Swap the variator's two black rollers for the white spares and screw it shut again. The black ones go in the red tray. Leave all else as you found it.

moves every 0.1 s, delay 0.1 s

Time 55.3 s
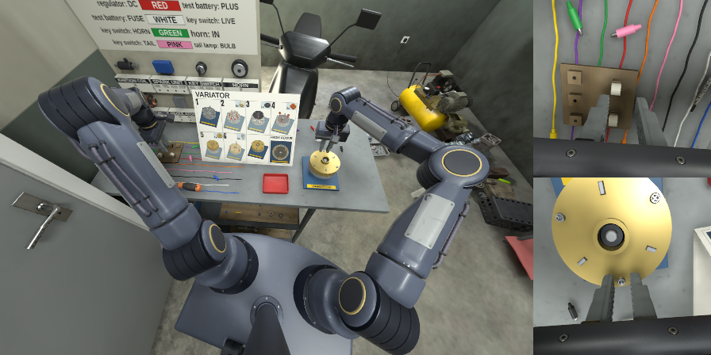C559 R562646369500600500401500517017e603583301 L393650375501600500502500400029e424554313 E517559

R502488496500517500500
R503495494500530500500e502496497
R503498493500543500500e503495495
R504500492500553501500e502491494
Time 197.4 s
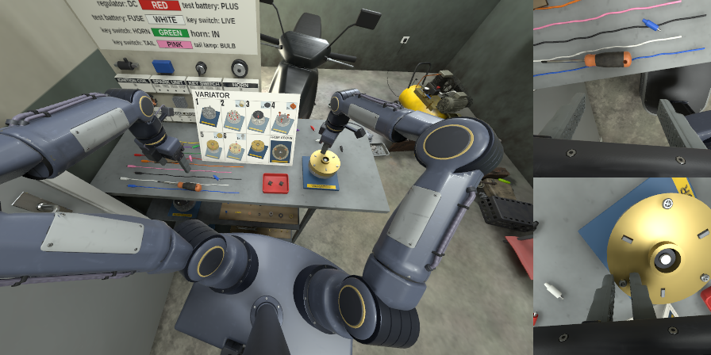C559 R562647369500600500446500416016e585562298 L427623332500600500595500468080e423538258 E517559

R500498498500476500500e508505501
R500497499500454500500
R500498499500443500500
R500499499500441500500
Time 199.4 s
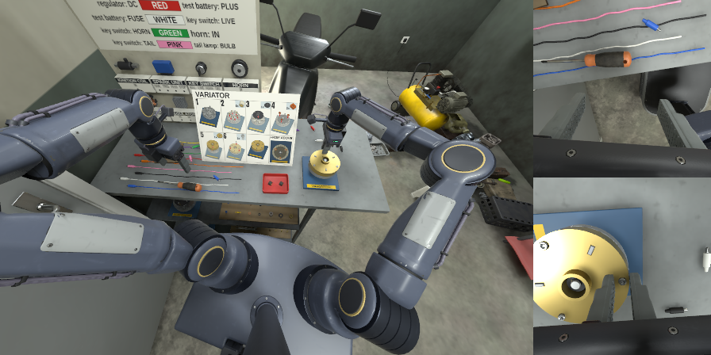C559 R562646369500600500493500600016e601579301 L427623332500600500595500468080e423538258 E517559

R500500498500439500500
R500500499500439500500
R500500499501439500500e504509502
R500501499501445500484
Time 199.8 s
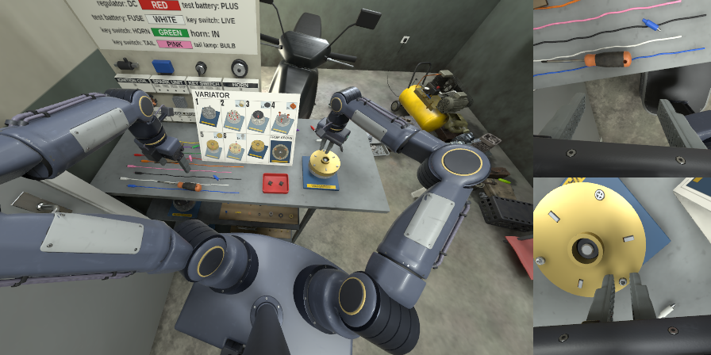C559 R562646369500600500419500559016e602583302 L427623332500600500595500468080e423538258 E517559

R501501499500464500500
hold
R500499499
hold
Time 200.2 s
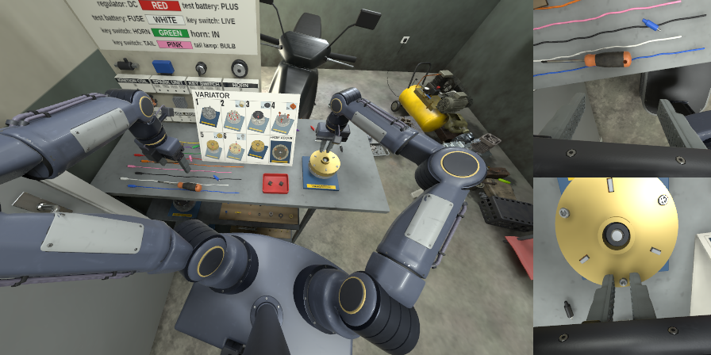C559 R562647369500600500400500510016e603585302 L427623332500600500595500468080e423538258 E517559

hold
hold
hold
R501499498500525500500e500499500
R501499498500550500500
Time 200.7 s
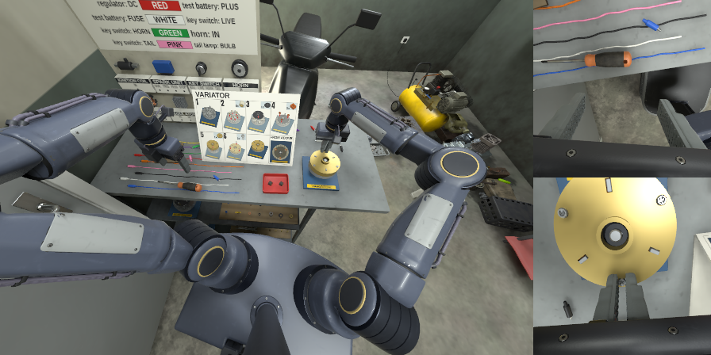C559 R562647369500600500401500510008e603585302 L427623332500600500595500468080e423538258 E517559

R501499498500561500500
R501499498500563500500e496492499
R501499498500562500500
R501499498500562500500
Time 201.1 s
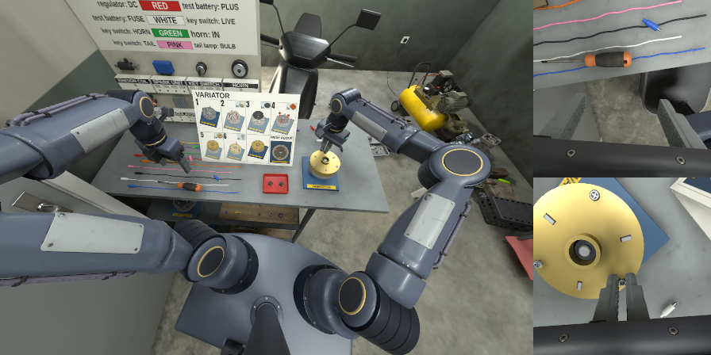C559 R562647369499600500429499570008e602582301 L427623332500600500595500468080e423538258 E517559

R501499498499563500500e494491500
R501499498499563500500
R501499499499563500500
R501499499500562500500e494491499
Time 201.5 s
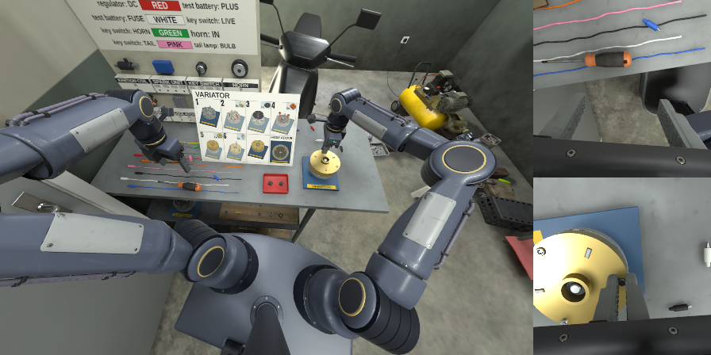C559 R562647369499600500511500599008e600578301 L427623332500600500595500468080e423538258 E517559

R501499499500563500500
R501499499500562500500
R501499499500562500500e492490499
R501499499500563500500
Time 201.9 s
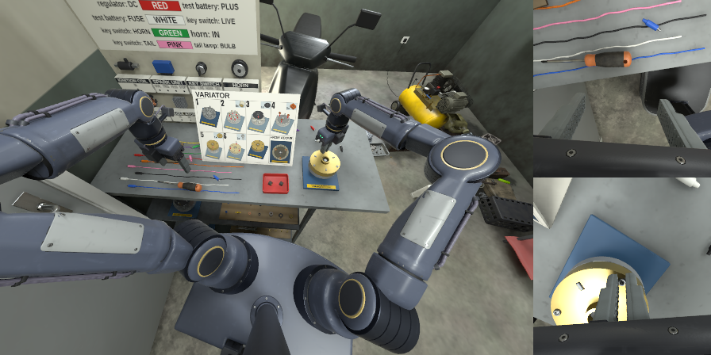C559 R562647369499600500590500544008e598574300 L427623332500600500595500468080e423538258 E517559

R501499499500563500500
R501499499500564500500e491491499
R501499499500563500500
R501499499500563500500
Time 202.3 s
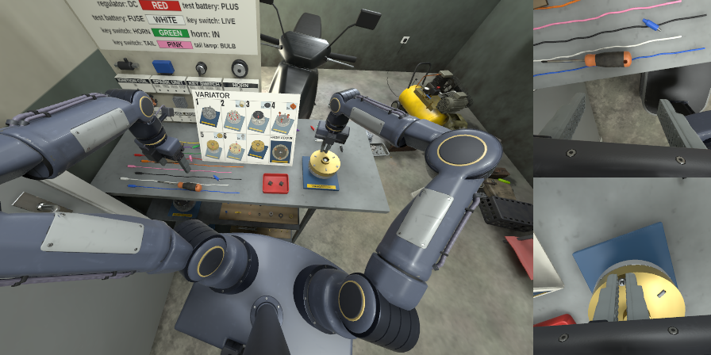C559 R562647369500600500591500458008e594569299 L427623332500600500595500468080e424538258 E517559

R501499499500563500500e491491499
R501499499500562500500
R501499499500562500500
R501499499500564500500
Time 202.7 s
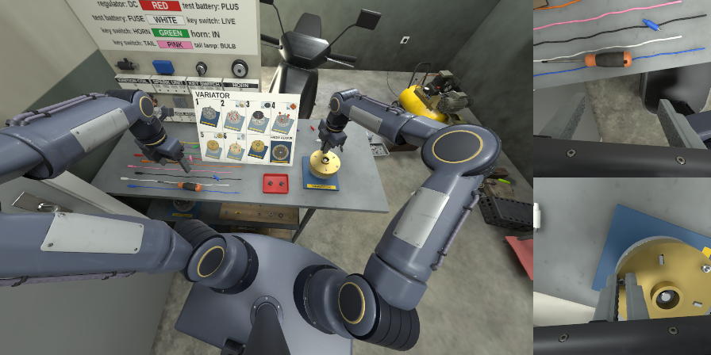C559 R562647369500600500534500406008e590566299 L427623332500600500595500468080e424538258 E517559

R501499498500562500500e490492498
R501499498500557500510
R501499498500538500508
hold
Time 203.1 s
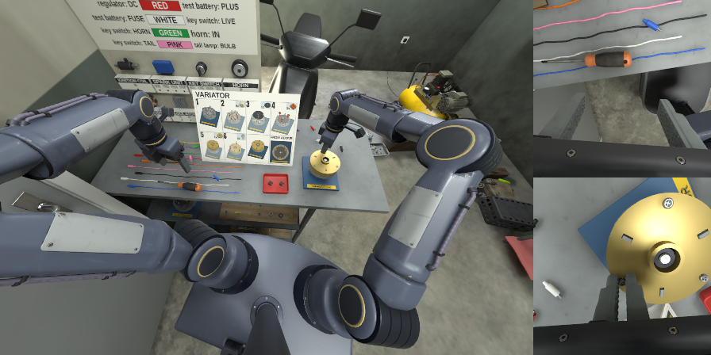C559 R562647369500600500439500421008e585562298 L427623332500600500595500468080e424538258 E517559

hold
R500499499500496500500
R500498499500475500500
R500497499500452500500
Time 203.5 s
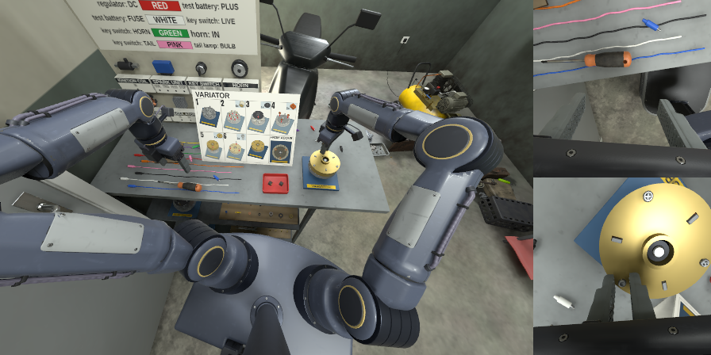C559 R562647369500600500431500428016e584561298 L427623332500600500595500468080e423538258 E517559

R500498499500440500500e514510501
R500499499500438500500
R501500499500439500500
R501499499500439500500
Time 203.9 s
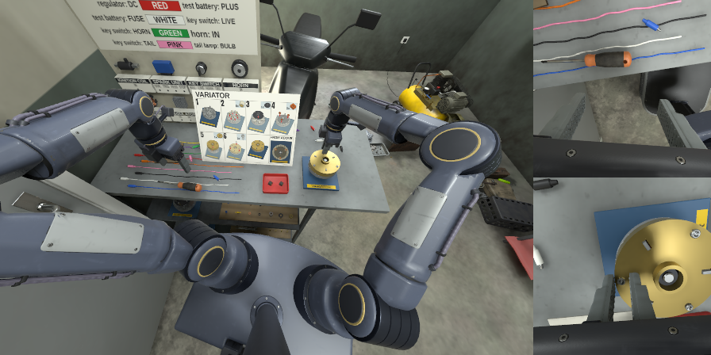C559 R562646369500600500490500400016e589565298 L427623332500600500595500468080e423538258 E517559

R500499499500438500500e511511502
R500499499500437500500
R500500499500438500500
R500499499500437500500e510512502
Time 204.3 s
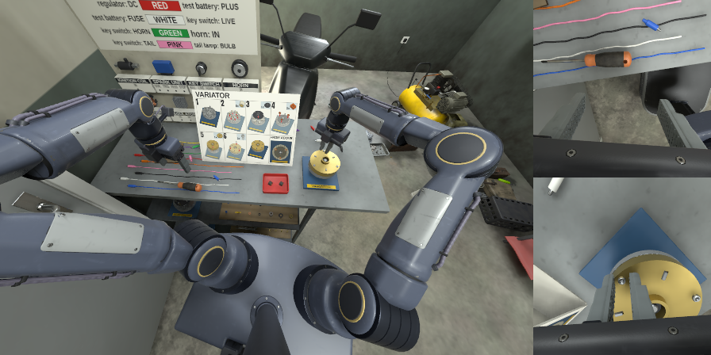C559 R562646369500600500571500429016e593568299 L427623332500600500595500468080e423538258 E517559

R500499499500437500500
R501499499500437500500
R501500499500437500500e508511502
R500499498500437500500
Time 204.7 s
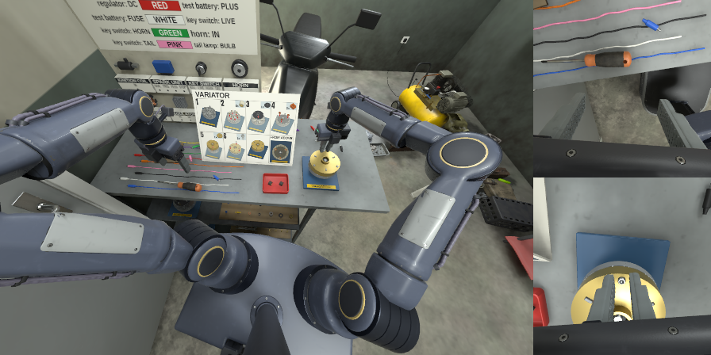C559 R562646369500600500598500522016e596573300 L427623332500600500595500468080e423538258 E517559

R500499499500438500500
R500499499500438500500e507512502
R500500499500437500500
R501500499500439500500
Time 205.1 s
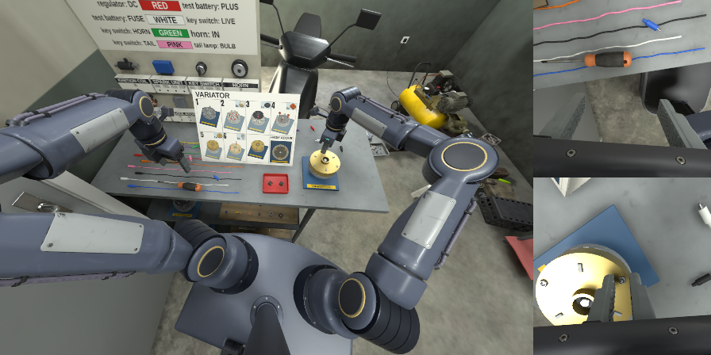C559 R562646369500600500542500591016e599577301 L427623332500600500595500468080e423538258 E517559

R500499499501437500500e505510502
R500499499501438500500
R500500498500437500500e505512502
R500500499500437500500
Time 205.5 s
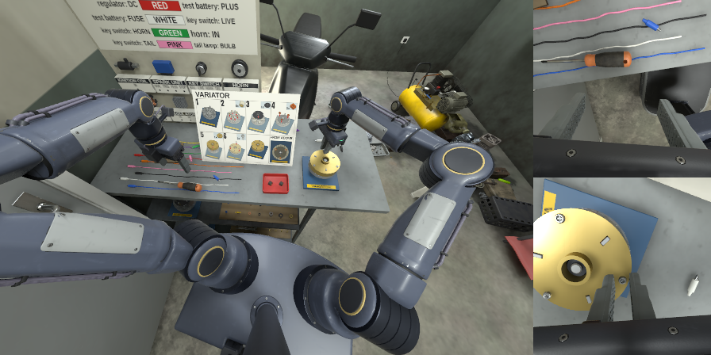C559 R562646369500600500457500590016e602581301 L427623332500600500595500468080e423538258 E517559

R501500499500437500500
R501501499501442500484e504510502
R500500499501462500500
R500500499500485500500
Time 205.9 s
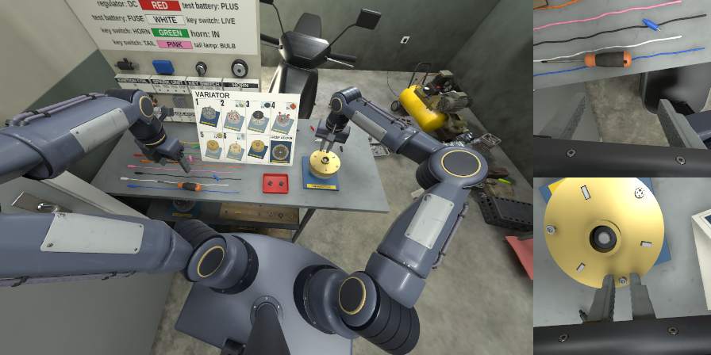C559 R562646369500600500406500533016e603585302 L427623332500600500595500468080e423538258 E517559

hold
hold
hold
R501499499500526500500
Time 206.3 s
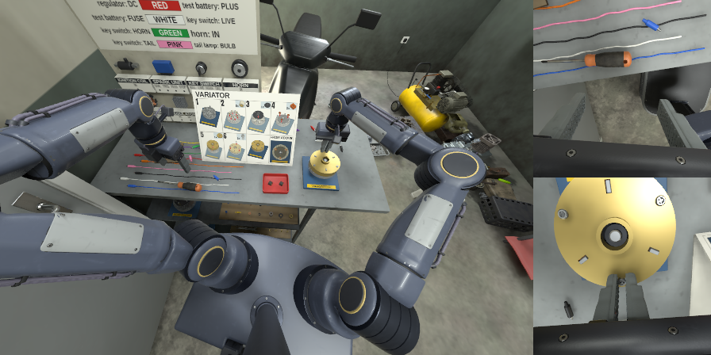C559 R562646369500600500401500511008e603586302 L427623332500600500595500468080e423538258 E517559

R501499499500550500500e498494499
R501499499500562500500
R501499499500563500500
R501499499500563499500e496490497
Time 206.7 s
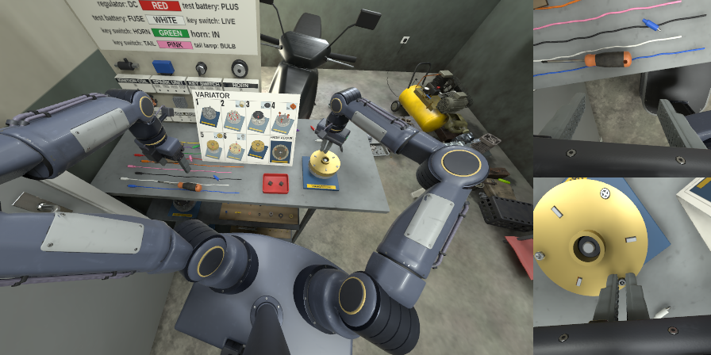C559 R562647369499600500422500562008e603584302 L427623332500600500595500468080e423538258 E517559

R501499499500562499500
R501499499500563500500
R501499499500563500500e495491499
R501499498500562500500
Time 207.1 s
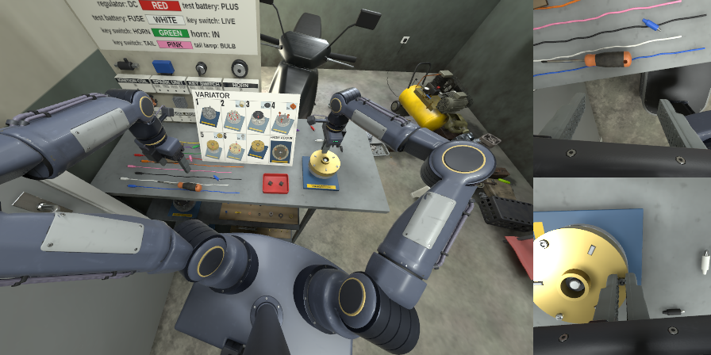C559 R562646369500600500501500600008e601579301 L427623332500600500595500468080e423538258 E517559

R501499498500562500500
R501499498499563500500e493491499
R501499498499563500500
R501499498500562500500
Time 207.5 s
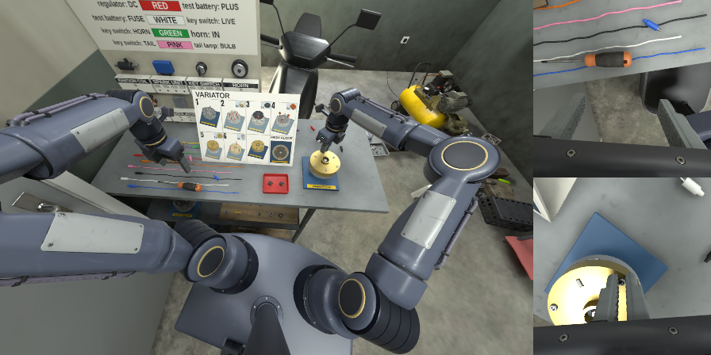C559 R562647369500600500579500562008e598575300 L427623332500600500595500468080e424538258 E517559

R501499498500563500500e492491499
R501499498500562500500
R501499498499562500500
R501499498500562500500e491491500
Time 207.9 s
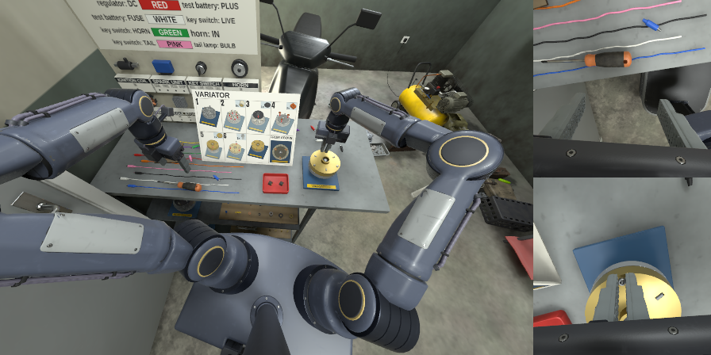C559 R562646369500600501594500466008e595571299 L427623332500600500595500468080e423538258 E517559

R501499498500562500500
R501500498500562500500
R501500498500562500500
R501500498500562500500e490492500
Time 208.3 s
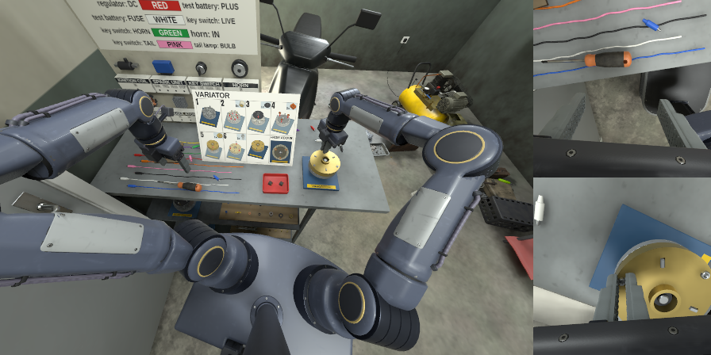C559 R562647369500600500533500405007e591566299 L427623332500600500595500468080e423538258 E517559

R500500498500563500500
R500500498500562500500
R500500499500559501500
R500500499500537501500
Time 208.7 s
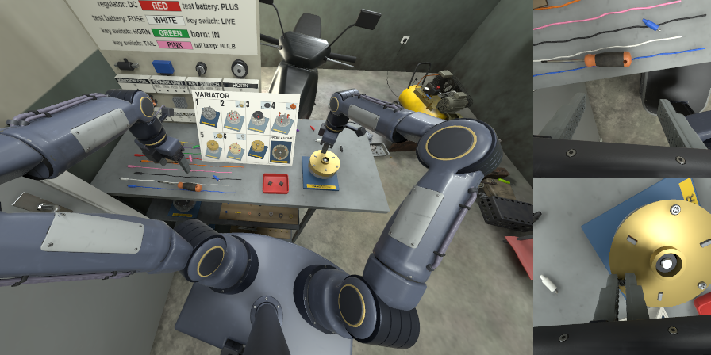C559 R562647369500600500446500416007e586563298 L427623332500600500595500468080e423538258 E517559

R500500499500515500500
hold
hold
R501500499500500500510
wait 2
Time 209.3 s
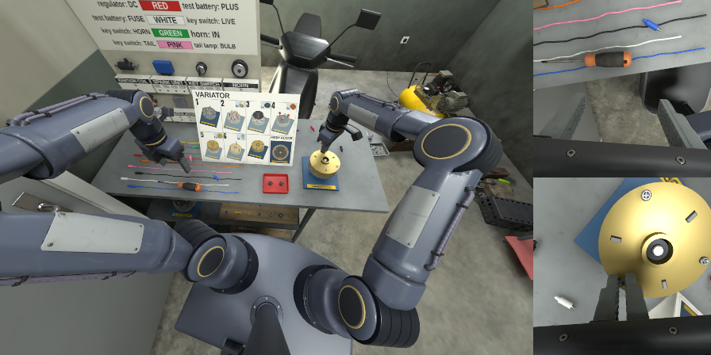C559 R562647369500600500429500430007e584561298 L427623332500600500595500468080e424538258 E517559

hold
hold
hold
R500497499
R500491499500499500500e503500498
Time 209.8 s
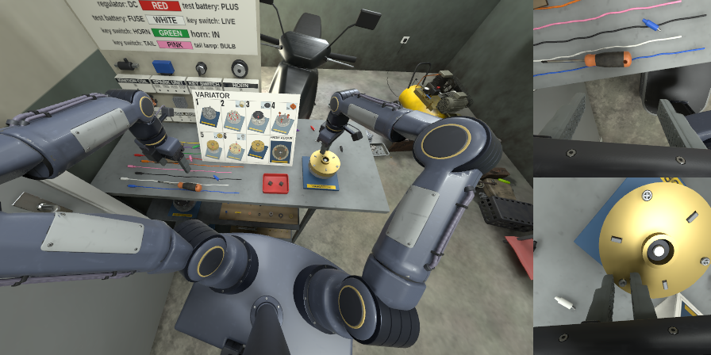C559 R562647369500600500429500430017e584561298 L427623332500600500595500468080e423538258 E517559

R500485498501496500500
R501487497501485500500
R502493495500472500500
R504499493499458500500
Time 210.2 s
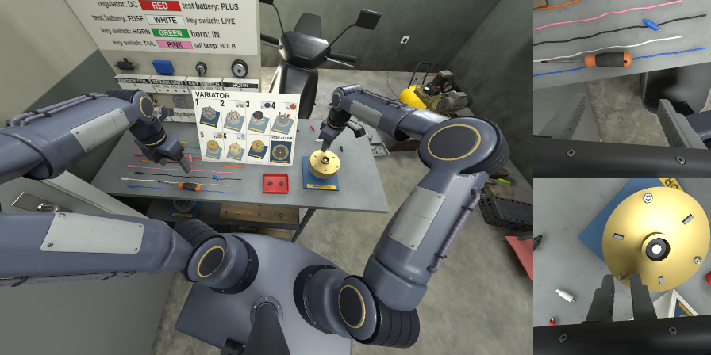C559 R562642368500600501435501424017e585560297 L427623332500600500595500468080e423538258 E517559

R504500492500448500500
R504499491500443500500e517506496
R504499491500440500500e518507496
R504500491500441500500e516507496
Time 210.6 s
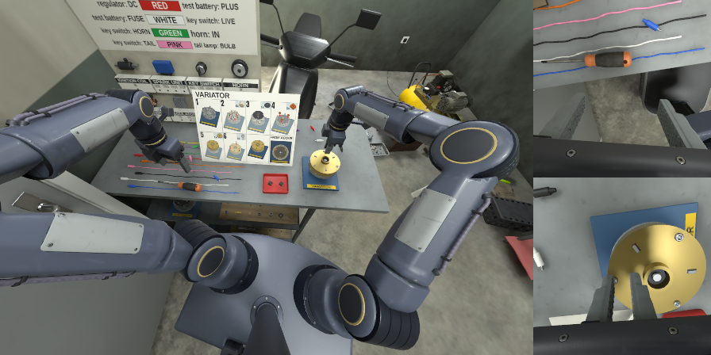C559 R564642366500600500500500400017e590561295 L427623332500600500595500468080e423538258 E517559

R504500491500441500500e514506496
R504499491500440500500e515507495
R504499491500440500500e515507496
R504500491500441500500e514507496
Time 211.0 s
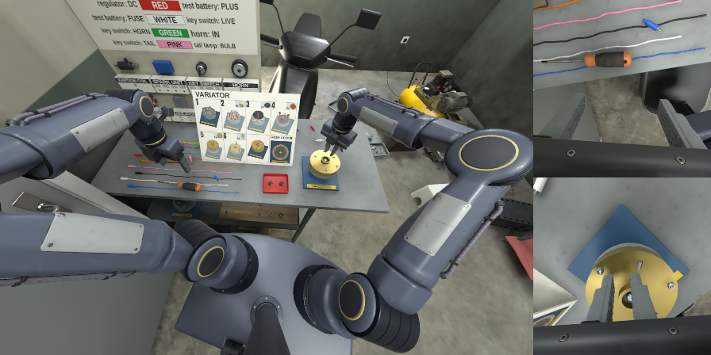C559 R565642362500600500576500435017e597564293 L427623332500600500595500468080e423538258 E517559

R504499491500440500500e514508496
R504499491500441500500e513508496
R504499491500441499500e513508496
R504500491500439499500e513509496
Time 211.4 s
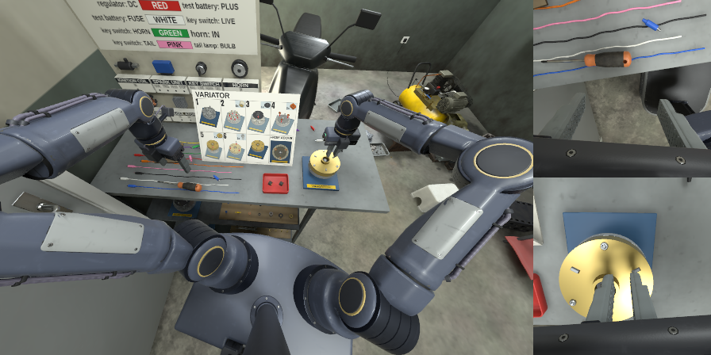C559 R567642359500600500599500513017e603567291 L427623332500600500595500468080e423538258 E517559

R504500491500439500500e513510496
R504500491500441500500e512510496
R504500491500442500500e512509496
R504499491500441500500e512510496
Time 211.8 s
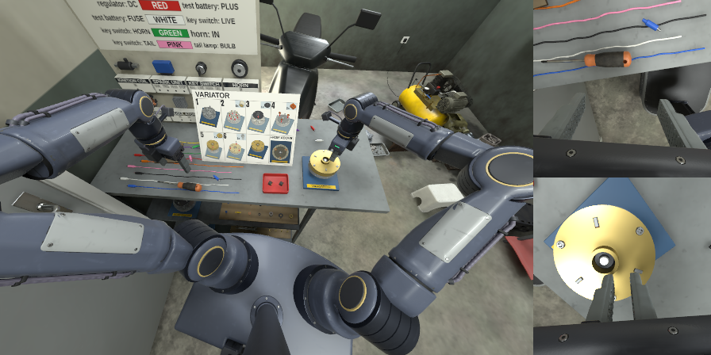C559 R568642356500600500554500584017e608570289 L427623332500600500595500468080e423538258 E517559

R504499491500441499500e511510496
R504500491500440499500e511511496
R504500491500440500500e511510496
R504499491500441500500e511510495
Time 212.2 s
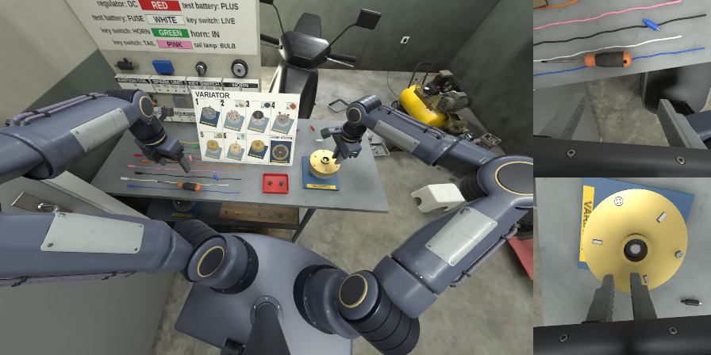C559 R570642352500600500472500596017e613575287 L427623332500600500595500468080e423538258 E517559

R504500491500443500500e510511496
R503501493500453500500e508511498
R502502494500463500500
R501506496500478500500
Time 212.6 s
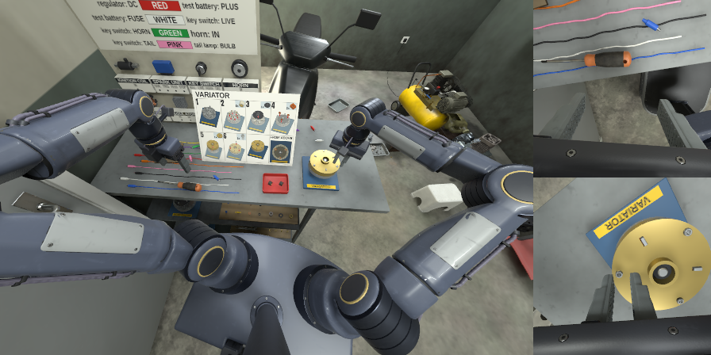C559 R571642350500600500412500547017e617579286 L427623332500600500595500468080e423538258 E517559

R500511498500489500500
R500509499
R501505499500499500483
hold
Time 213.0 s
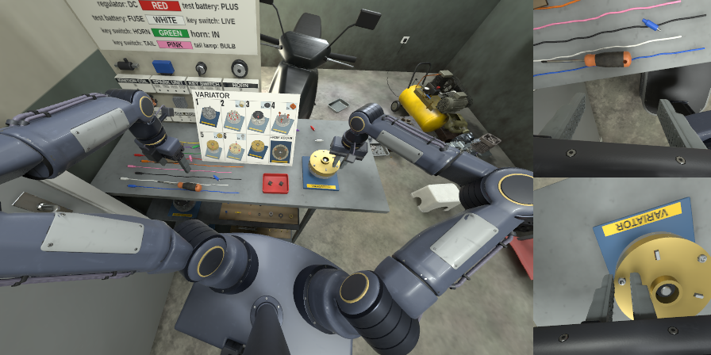C559 R572646349500600500404500527017e618581286 L427623332500600500595500468080e423538258 E517559

hold
hold
hold
hold
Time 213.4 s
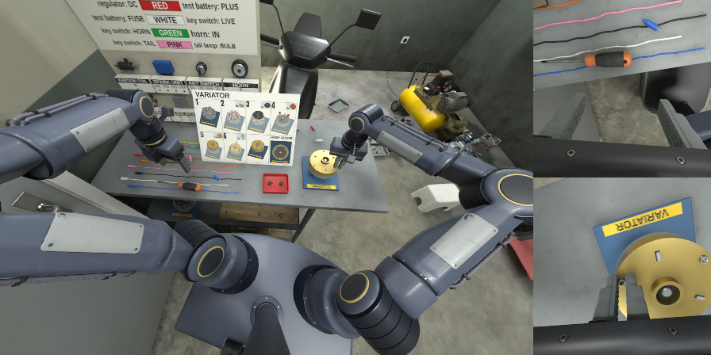C559 R572646349500600500404500527008e618582286 L427623332500600500595500468080e423538258 E517559

hold
hold
R501499499500525500500
R501499499500550500500e496490498
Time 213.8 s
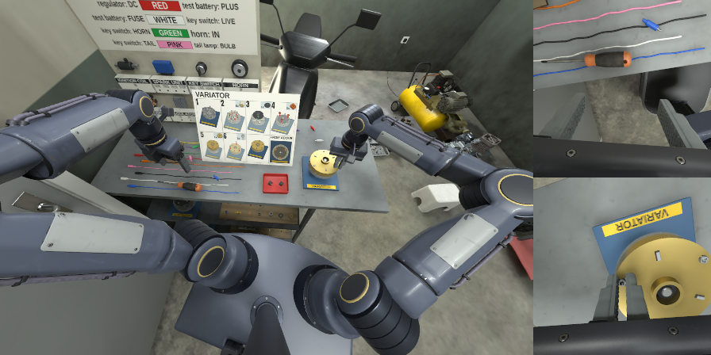C559 R572646349499600500404500527008e618582286 L427623332500600500595500468080e423538258 E517559

R501499499500562499500
R501499499500563499500e493487499
R501499499500562500500
R501499499500563500500
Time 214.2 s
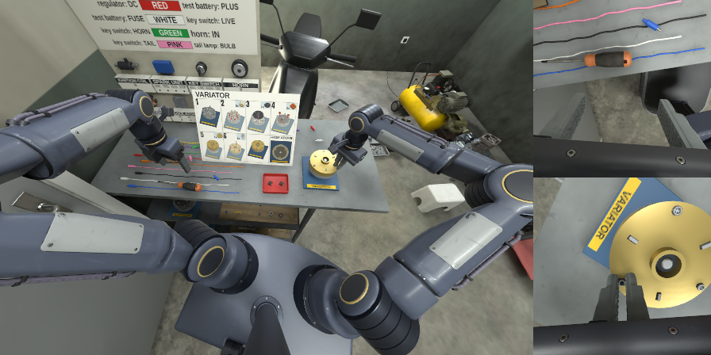C559 R572646349500600500451500587008e616577285 L427623332500600500595500468080e423538258 E517559

R501499499500562500500e492486498
R501499499500563500500
R501499499500564500500e491487499
R501499499499564500500
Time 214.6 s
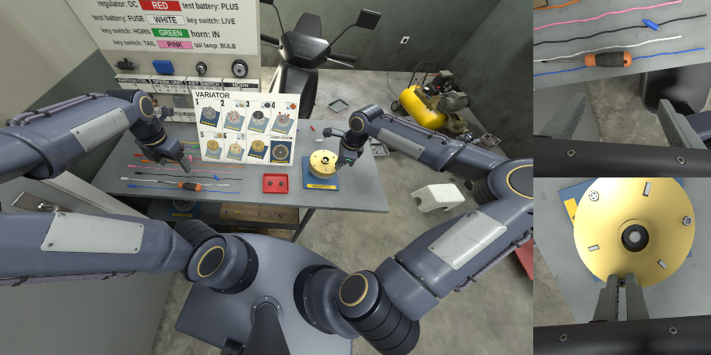C559 R572646349499600500537500593008e613571284 L427623332500600500595500468080e423538258 E517559

R501499499499562500500
R501499499500562499500e489487499
R501499499500562499500
R501499499500562500500
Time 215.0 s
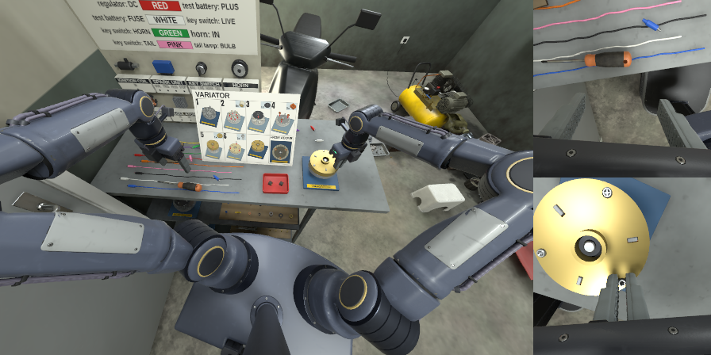C559 R572646349500600500596500528008e609565283 L427623332500600500595500468080e424538258 E517559

R501499499500563500500e488487499
R501499499500564500500
R501499499500564500500
R501499499500563500500e487489499
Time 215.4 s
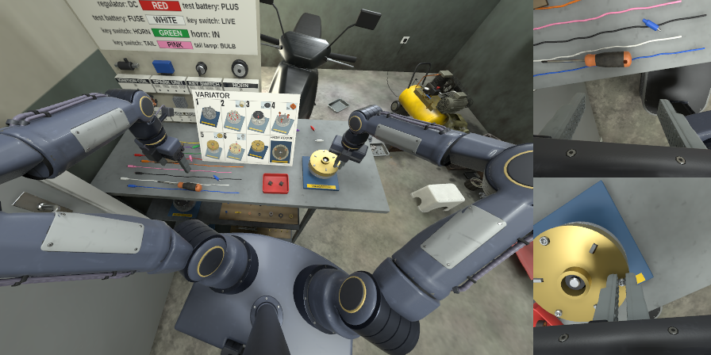C559 R572647349500600500582500443008e604560283 L427623332500600500595500468080e424538258 E517559

R501499499500562500500
R501499499500562500500
R501499499500564499500e487490500
R501499499500558499510
